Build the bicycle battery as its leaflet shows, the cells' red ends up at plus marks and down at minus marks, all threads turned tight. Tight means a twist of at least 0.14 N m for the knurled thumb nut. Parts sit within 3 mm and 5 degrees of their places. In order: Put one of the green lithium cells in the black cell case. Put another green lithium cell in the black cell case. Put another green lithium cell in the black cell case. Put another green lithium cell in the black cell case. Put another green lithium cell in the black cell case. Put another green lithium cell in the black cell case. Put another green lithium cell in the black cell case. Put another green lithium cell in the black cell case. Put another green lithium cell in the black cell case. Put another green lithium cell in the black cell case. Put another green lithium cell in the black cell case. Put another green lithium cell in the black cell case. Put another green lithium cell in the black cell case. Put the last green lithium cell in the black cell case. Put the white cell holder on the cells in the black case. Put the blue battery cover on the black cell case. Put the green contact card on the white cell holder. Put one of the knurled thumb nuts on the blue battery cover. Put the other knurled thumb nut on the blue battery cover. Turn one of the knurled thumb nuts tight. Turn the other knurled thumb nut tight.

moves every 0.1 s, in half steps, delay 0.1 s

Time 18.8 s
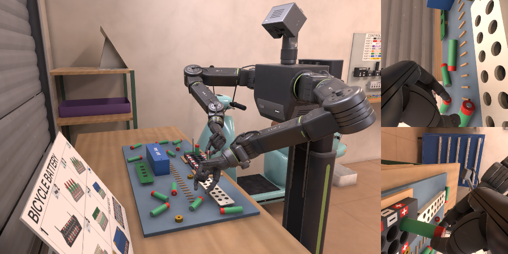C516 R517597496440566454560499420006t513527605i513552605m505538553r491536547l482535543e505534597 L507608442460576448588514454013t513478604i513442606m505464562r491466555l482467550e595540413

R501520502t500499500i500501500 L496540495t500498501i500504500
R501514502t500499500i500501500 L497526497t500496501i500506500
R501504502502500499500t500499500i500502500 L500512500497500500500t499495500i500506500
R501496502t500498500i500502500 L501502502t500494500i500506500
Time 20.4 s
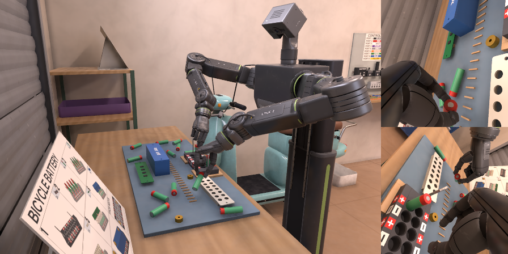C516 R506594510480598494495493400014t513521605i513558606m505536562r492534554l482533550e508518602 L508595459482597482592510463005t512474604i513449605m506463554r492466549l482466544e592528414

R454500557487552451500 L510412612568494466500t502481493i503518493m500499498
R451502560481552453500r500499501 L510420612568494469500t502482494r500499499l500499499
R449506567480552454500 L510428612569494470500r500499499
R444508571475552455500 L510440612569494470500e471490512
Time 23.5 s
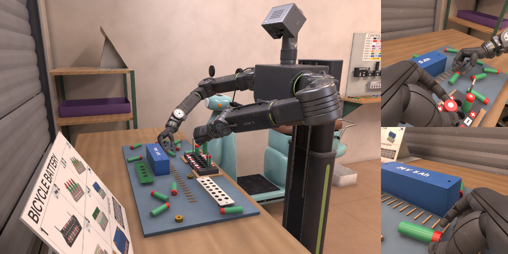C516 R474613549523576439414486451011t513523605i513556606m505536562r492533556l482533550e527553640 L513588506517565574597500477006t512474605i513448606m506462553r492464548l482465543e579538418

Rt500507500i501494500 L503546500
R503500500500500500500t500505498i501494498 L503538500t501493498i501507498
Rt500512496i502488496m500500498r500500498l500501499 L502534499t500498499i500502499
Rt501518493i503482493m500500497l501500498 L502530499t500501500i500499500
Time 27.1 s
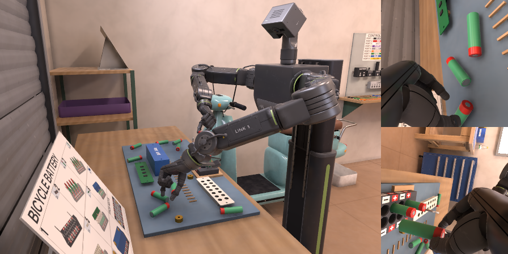C516 R511582518448564444573500432006t513526605i513552605m506537553r491536547l482535543e516532629 L482606433468587462576500435014t513480605i513442606m506463562r492466556l482468550e578536419

Rm500500501
R501498502
hold
hold
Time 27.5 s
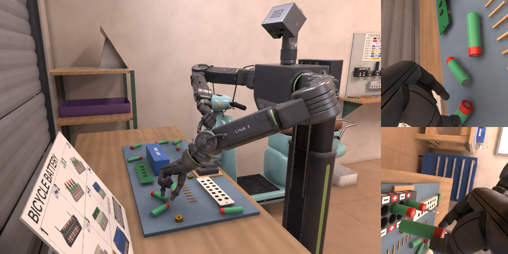C516 R511582518448564444573500432006t513526605i513553606m506537553r491536548l482535543e516532629 L482606433468587462576500435014t513480605i513442606m506463562r492466556l482468550e578536419

hold
R504502502503500495500 L500514500
R504508502508500491500e493474485 L499530498
R504526502508500491500 L497542497
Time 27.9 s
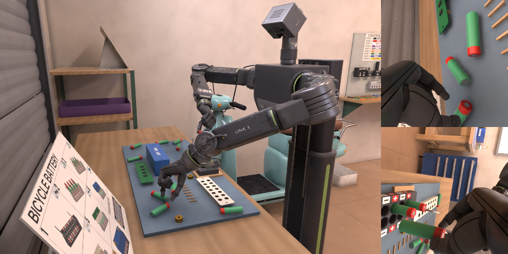C516 R511583518450567445573499432006t513527605i513553606m506537553r491536548l482535543e515531628 L481608433468587462576499435014t513480605i513442606m506463562r492466556l482468550e577537419

R501544502506500495500 L497540497t500497500i500504500
R501558502 L499526498500500503500t500494500i500506500
R503562503 Li500507500
R504552502 Lt500495500i500507500
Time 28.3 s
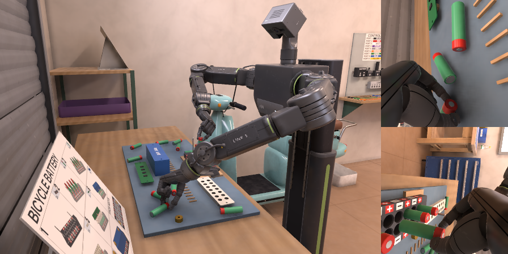C516 R511592518451569447573499432006t513527605i513553606m506537553r491536548l482535543e514534626 L481614433467586462576500435008t513475605i513447606m506463562r492466556l482468550e576540420

R504542502t500506498i501493498 L503498500500500500500t500499499i500504499
R504534502t500502499i500498499 Lt501492498i502509497m500500499r500500499l500499499
R503530500t500499500i500501500 L501500502t502485495i503515494m500500497r500500497l500500498
R503520500t500499500i500501500 Lt502480493i503517493
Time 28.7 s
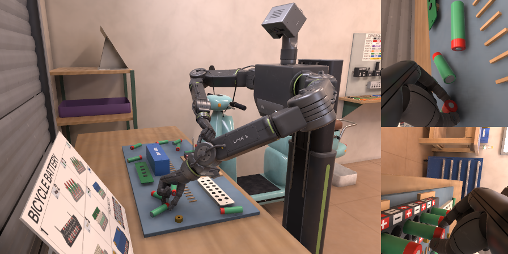C516 R511599518451569447573499432008t513525604i513554605m506537554r491536548l482535543e514540625 L481614432467586462576500435006t513475605i514449606m506463561r492466555l482467549e576540420

R503508500502500499500t500498500i500502500 L504494505502500499500m500500497r500500497l501500498
R503496500500500500500t500498500i500502500 L506476513508502494500i503517493m500500497l501500498
R501486502t500498500i500503500 L508452528517502486500i503518493r500500498
R501460507t500497500i500503500m500500501r500499501l500500501 L513434562528506474500m500500497r500500498l500500498
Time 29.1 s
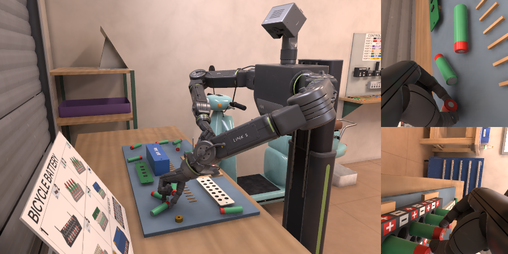C516 R511599518451570447573499432011t513523604i513556606m506537554r491536548l482535543e513540625 L481611434470589465576500435005t512474604i514449606m506463558r492466552l483467547e576537420

R499436517500498500500m500499504r500498503l500499503 L518428592537508466500
R491428542502498499500m500500505r500499502l500499502e524430537 L522434610541510462500m500500498r499500498l500500498
R480432566503496497500m500500505r500498503l501499504e544462565 L523444611540508464500m500500498r499500498
R474450593503494497500m500500502r500498503 L524450616540508464500
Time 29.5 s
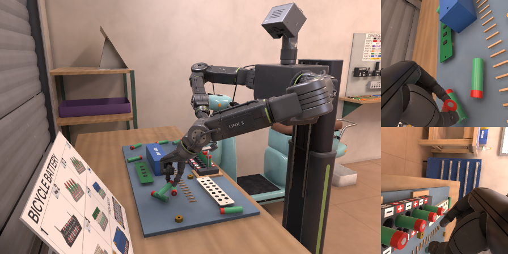C516 R509588524452570447574500432014t513521604i513558606m506537559r491534551l482534546e517530631 L485600451488599487573500432005t512474604i513449606m506463555r492467549l482467545e574533421

R469472615503492497500i500499500m500500502l501499503 L524452624540508461500e459494526
R465496632503490497500r500500502l500499502 L524454631542508457500m500499498r500499499l500499499
R461514637505492496500m499500502 L525456636542510457500
R460526639505492496500l500500501 L527460634544508455500
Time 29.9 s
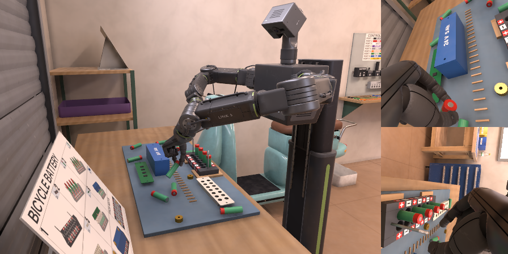C516 R503586545456572446577500436014t513521604i513558606m505537561r492533554l482532549e532536648 L489592474512599511570500428006t512474604i513449606m506462553r492466548l482466544e567532426

R460536636505492496500m500500502r500501501 L528462636544508455500e444518545
R460542633505492496500 L528466636542508454500e445518549
R462548632505492496500m500500501r500501501 L528468639541510452500
R461554630506494498500r500500501 L528472639542510451500e444558561
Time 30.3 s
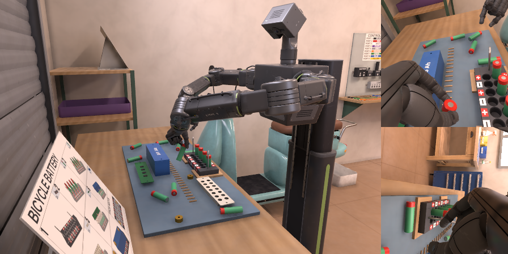C516 R496592568460574446580499440014t513521604i513558606m505537562r492534555l482533550e543539655 L495586498539586533566500425006t512474604i513449606m506462552r492466548l482466544e557535434

R462558629506494498500 L527476637544508450500e449580564
R466560618506494498500 L526484624542508451500e455588567
R472558600506494498500 L524496606538508452500e466586568
R481546571 L519500575529506463500
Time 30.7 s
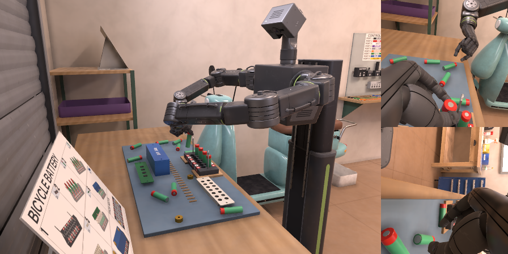C516 R489603589463575445583499444014t513521604i513558606m505537562r492534555l482533550e545540656 L499582521563561548561500421006t512474604i513449606m506462552r492466548l482466544e549548445

R493528538504498499500 L511502541518502477500
L506500513
hold
hold
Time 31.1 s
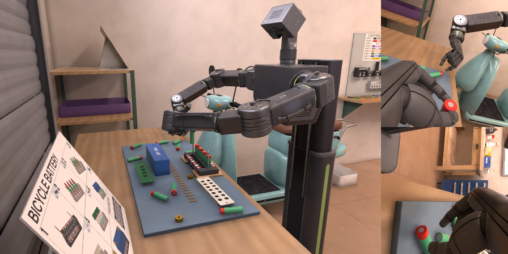C516 R488606594464576446583500444014t513521604i513558606m505537562r492534555l482533550e544541656 L500582526569550552560500420006t512474604i513449606m506462552r492466548l482466544e548553449

hold
hold
L503508497
L503518497498500501500
L503532497
